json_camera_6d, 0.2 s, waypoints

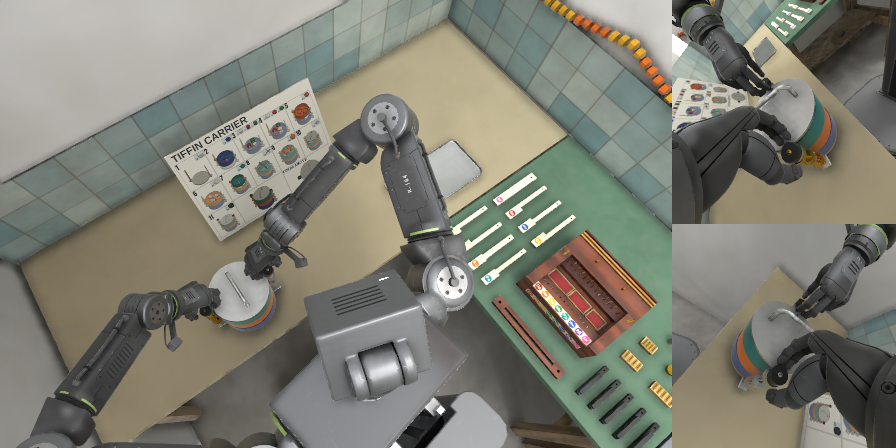R -164 109 1095, 13 31 94, -89 45 -3, 36, tips 12 15 104, 20 64 105, 5 63 105, -8 33 56, -18 33 50. L -307 201 1058, -10 45 89, -74 57 -37, 37, tips 12 -15 105, 20 -64 106, 5 -64 105, -8 -34 55, -18 -33 50. Base. Camera 2026, 0 -37 -93
{"right": {"position": [-0.164, 0.109, 1.095], "rotation": [0.431, 0.839, -0.331, -0.893, 0.448, -0.027], "gripper": 0.036, "thumb": [0.012, 0.015, 0.104], "index": [0.020, 0.064, 0.105], "middle": [0.005, 0.063, 0.105], "ring": [-0.008, 0.033, 0.056], "little": [-0.018, 0.033, 0.050]}, "left": {"position": [-0.307, 0.201, 1.058], "rotation": [0.668, 0.691, -0.276, -0.737, 0.566, -0.369], "gripper": 0.037, "thumb": [0.012, -0.015, 0.105], "index": [0.020, -0.064, 0.106], "middle": [0.005, -0.064, 0.105], "ring": [-0.008, -0.034, 0.055], "little": [-0.018, -0.033, 0.050]}, "base": [0.000, 0.000, 0.000]}

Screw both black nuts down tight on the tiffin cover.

{"right": {"position": [-0.166, 0.109, 1.095], "rotation": [0.732, 0.631, -0.258, -0.676, 0.721, -0.155], "gripper": 0.035, "thumb": [0.011, 0.015, 0.104], "index": [0.020, 0.064, 0.105], "middle": [0.005, 0.063, 0.105], "ring": [-0.008, 0.033, 0.056], "little": [-0.018, 0.033, 0.050]}, "left": {"position": [-0.307, 0.200, 1.057], "rotation": [0.870, 0.460, -0.179, -0.489, 0.755, -0.438], "gripper": 0.037, "thumb": [0.012, -0.015, 0.105], "index": [0.020, -0.064, 0.106], "middle": [0.005, -0.063, 0.106], "ring": [-0.008, -0.034, 0.055], "little": [-0.018, -0.033, 0.050]}, "base": [0.000, 0.000, 0.000]}
